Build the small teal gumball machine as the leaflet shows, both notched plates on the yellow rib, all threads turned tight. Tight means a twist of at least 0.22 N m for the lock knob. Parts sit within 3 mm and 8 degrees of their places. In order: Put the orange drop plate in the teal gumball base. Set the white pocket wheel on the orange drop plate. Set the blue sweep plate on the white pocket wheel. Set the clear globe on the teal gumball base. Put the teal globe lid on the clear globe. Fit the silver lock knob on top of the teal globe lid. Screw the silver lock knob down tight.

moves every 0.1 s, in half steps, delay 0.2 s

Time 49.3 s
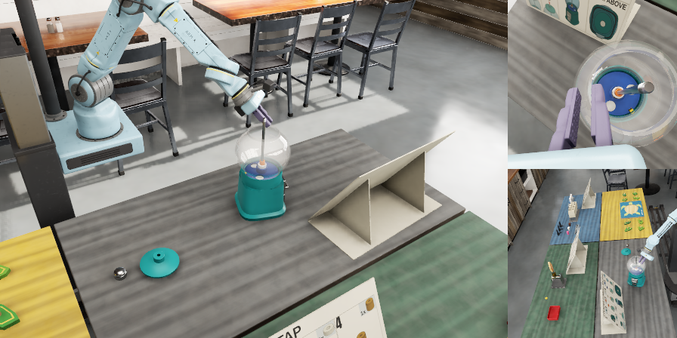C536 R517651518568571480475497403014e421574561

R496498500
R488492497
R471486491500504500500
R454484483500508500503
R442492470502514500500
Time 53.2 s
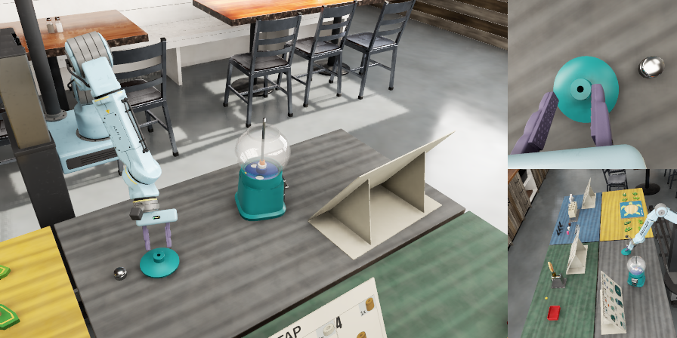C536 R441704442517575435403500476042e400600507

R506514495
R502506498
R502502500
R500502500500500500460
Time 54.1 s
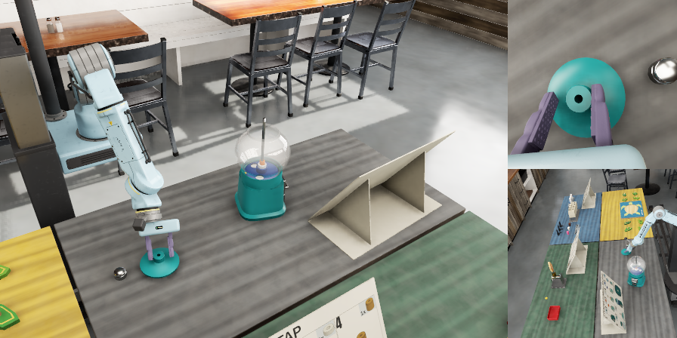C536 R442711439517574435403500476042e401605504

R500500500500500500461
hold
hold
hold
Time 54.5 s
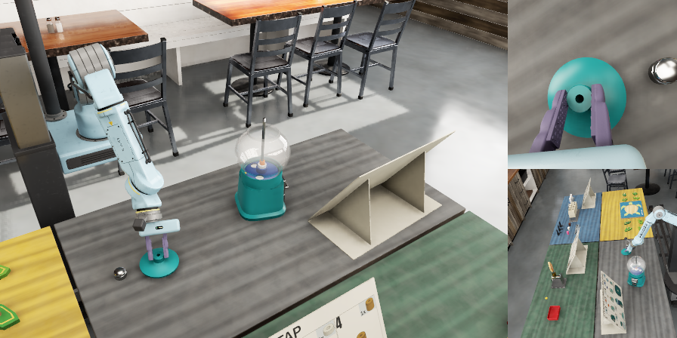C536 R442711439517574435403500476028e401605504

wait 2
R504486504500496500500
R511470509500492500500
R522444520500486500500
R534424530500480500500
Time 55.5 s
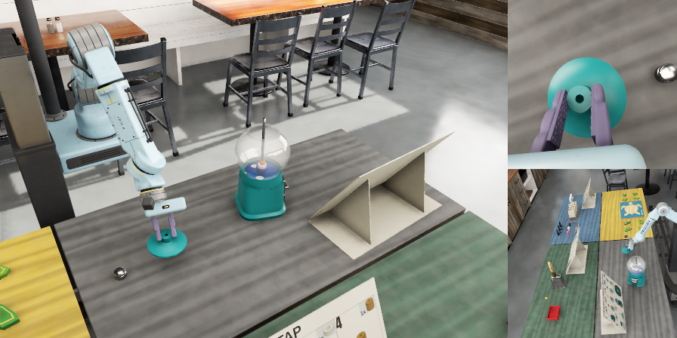C536 R449695446526574438408500462028e401593513

R558418552500476500500
R558420552500476500500
R556418552500476500500
R554422550500478500500
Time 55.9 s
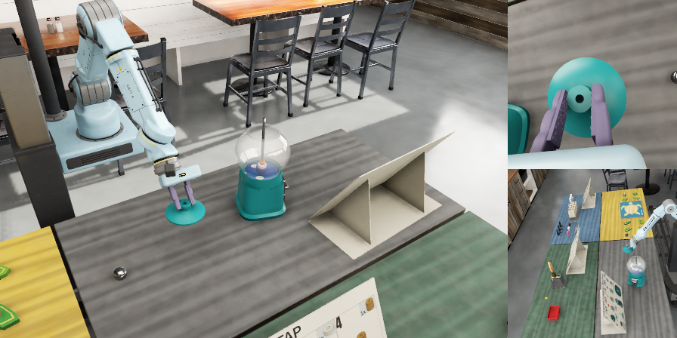C536 R462678457536575444416500446028e405581527

R554424550500478500500
R556420550500478500500
R556418552500476500500
R556418552500476500500
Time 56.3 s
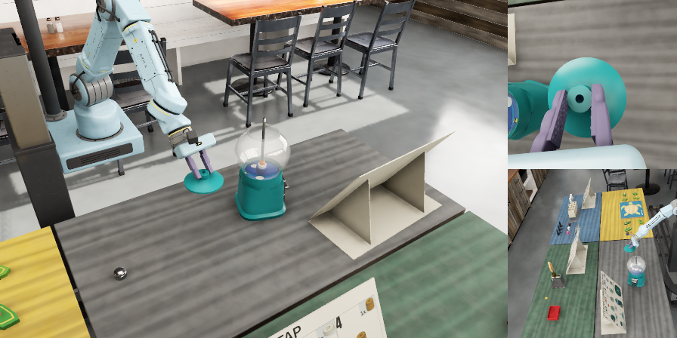C536 R474660468546575451427500432028e413574546

R556418552500476500500
R558418554500476500500
R552426549500478500500
R545436541500482500500
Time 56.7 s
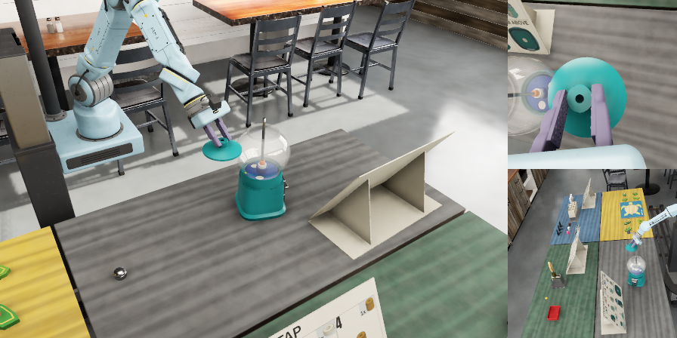C536 R486643479554575461441500420028e414570559

R532452531500486498500
R520468520500490498500
R511484509
hold
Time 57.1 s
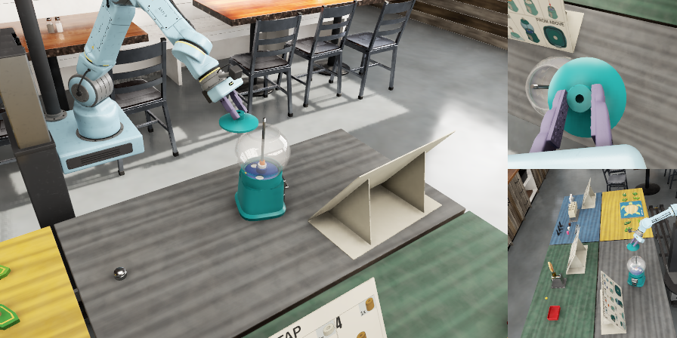C536 R495630488558575468451500413028e414569563

hold
hold
hold
R509500509
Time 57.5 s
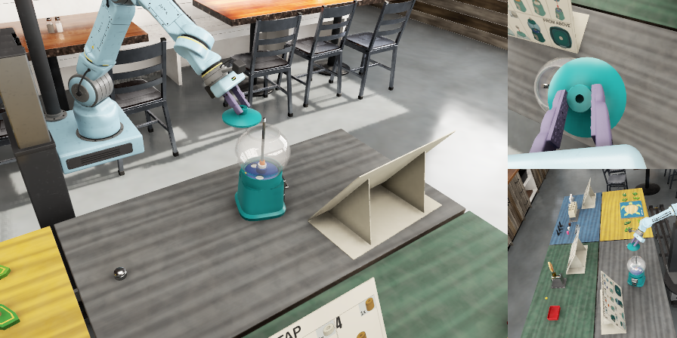C536 R497627490560574470454500411028e414569564

R520502520
R536504536e514506515
R550504547e522510520
R552504551e527512523
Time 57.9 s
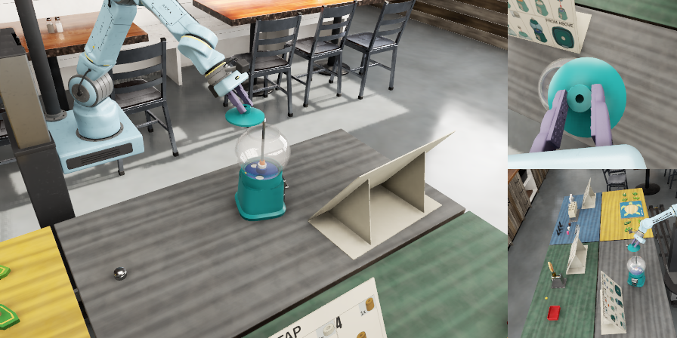C536 R500627493560574470454500411028e415569565

R548506547
R534512532
R520516518
R507520507
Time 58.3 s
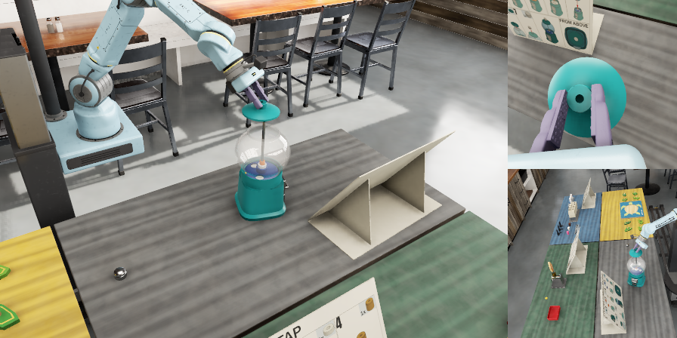C536 R510628502560574470454500411028e420572569

R502524504
R500530500
R500534500
R498538500
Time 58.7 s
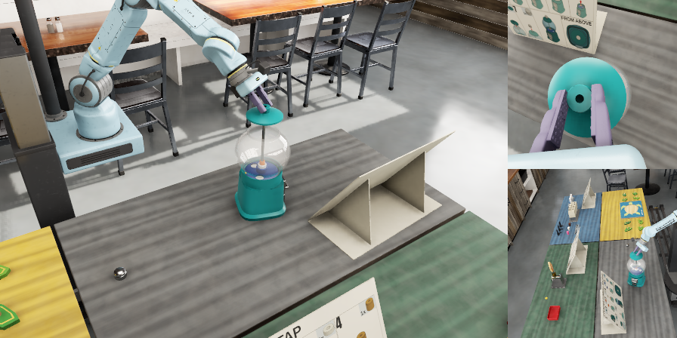C536 R513634504560574470454500411028e422573570

R498538500
R500532500
R500522502
R500514500
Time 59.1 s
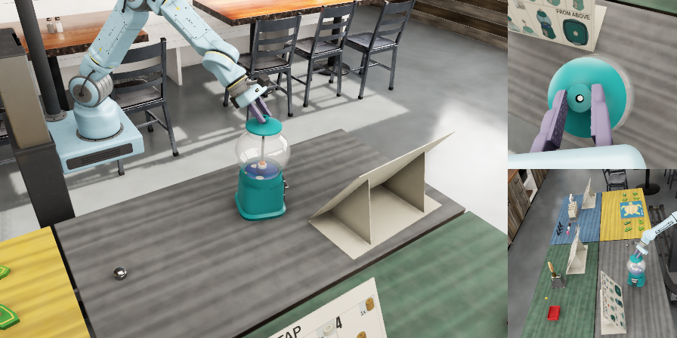C536 R513642504560574470454500411028e424574569

R500510500
hold
R498502500500500502500
hold
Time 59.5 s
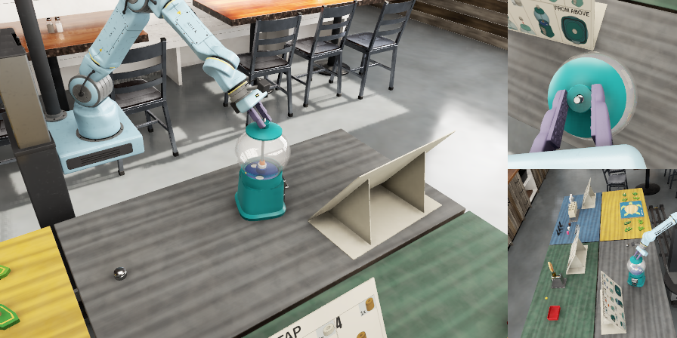C536 R513645504560574470454501411028e425575568

hold
R500502500500500500515
hold
hold
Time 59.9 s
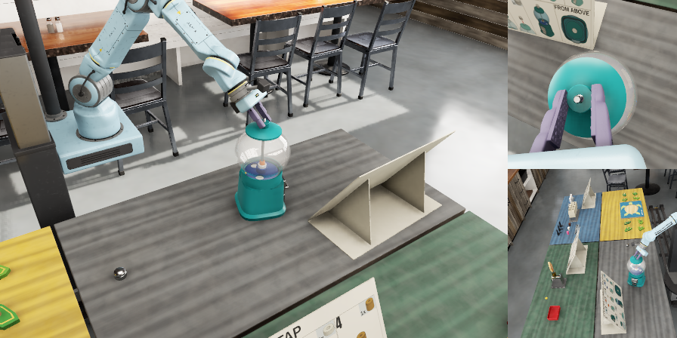C536 R513645504559574470454501411028e425575568

hold
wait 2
R496496498
R490490499
R474482499500496502500
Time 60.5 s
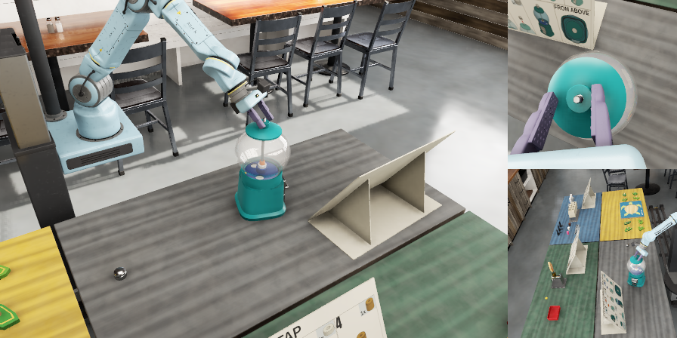C536 R513645504560574470454501411043e425575568

R457480497502490504500
R444490484503484508500
R438504471503478510500
R435526457506470513500
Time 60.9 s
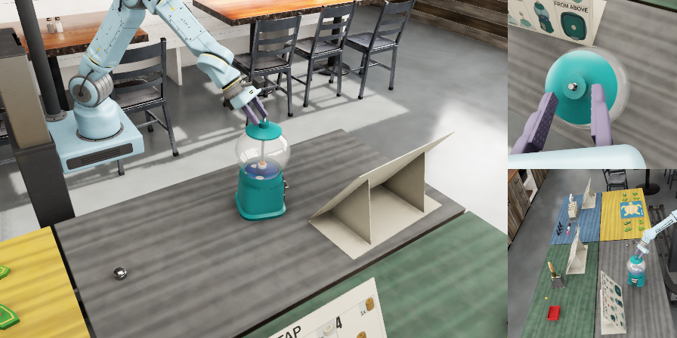C536 R507642504560575472457501410043e420572567

R434544447506464515503
R435554441504462518500e487520423
R435554439502462518500
R433552437502462518500
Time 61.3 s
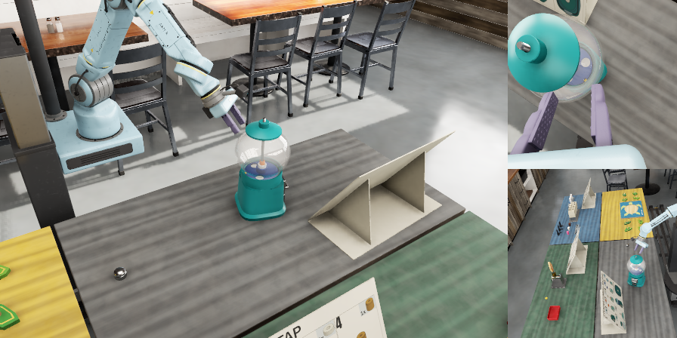C536 R495645497557581484474500403043e413571556

R433554437502462518500
R433556437500462518500
R431554437496462519500
R433552437496464519500
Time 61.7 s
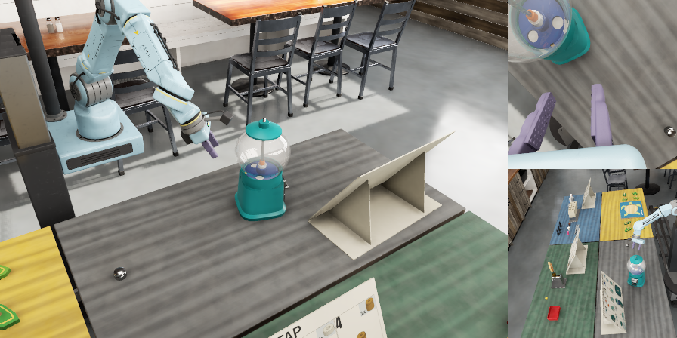C536 R481657484548588501503500400046e412577540

R433554437496464519503
R432556435494462517503
R432554435492462515500e492544445
R432552435490462515500
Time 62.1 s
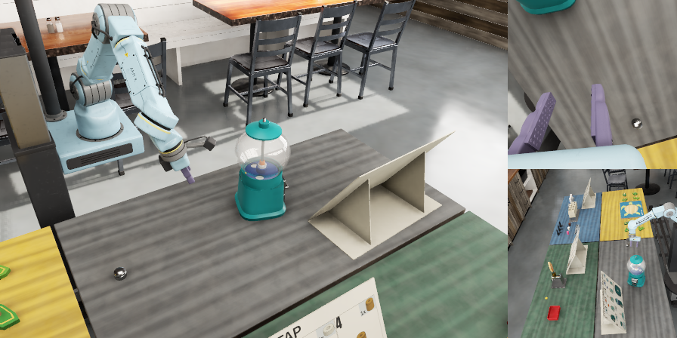C536 R464670469532594512534500406048e413587527

R430552435490462515500
R432552435490464515500
R434552435487464513500
R439558436487462511500
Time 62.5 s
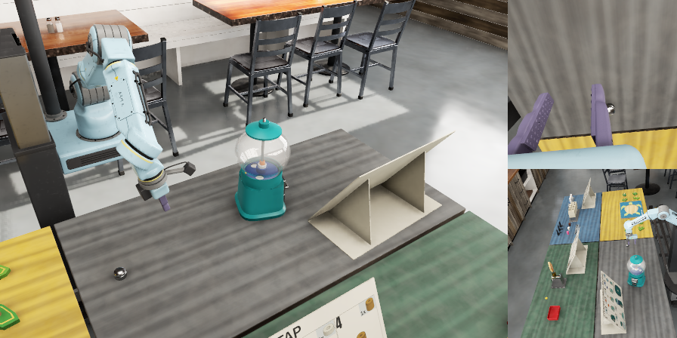C536 R449682454517598513560500420049e411597515

R445560442485464512500e503546470
R454556451487468510500e512544479
R466548462489472507500e517538486
R477534472491480505500e513528490
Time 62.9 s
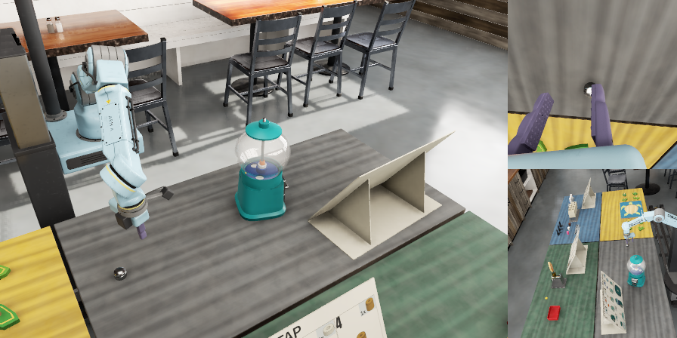C536 R435694441505600506580500440049e410607507

R486522483492488503500
R493510493
hold
hold
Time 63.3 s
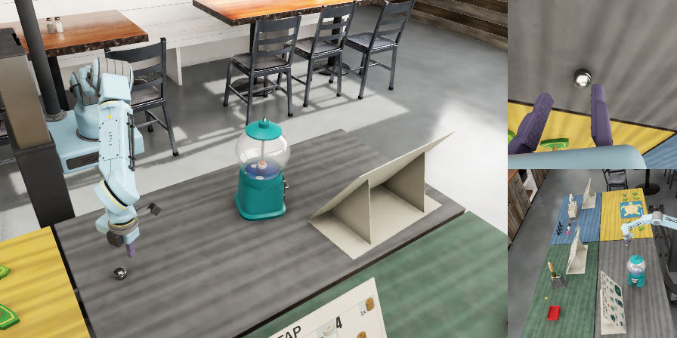C536 R429702434500600500589500454049e412613504

hold
R500508498
R495520494
R491536491
R489544487
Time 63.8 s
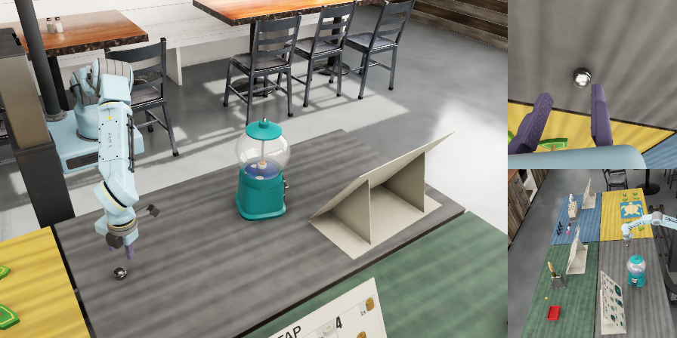C536 R429702434500600500589499454049e412614504

R490546487
R493542489
R493534495
R494522497
